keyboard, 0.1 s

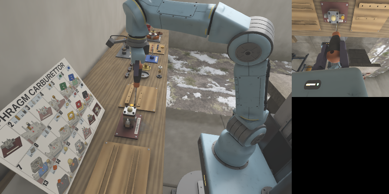R -14 299 573, 0 100 0, -12 0 99, 31. Camera 579, 5 60 80, 100 -8 0

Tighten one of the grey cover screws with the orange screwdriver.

> a2 s2 q12 x9
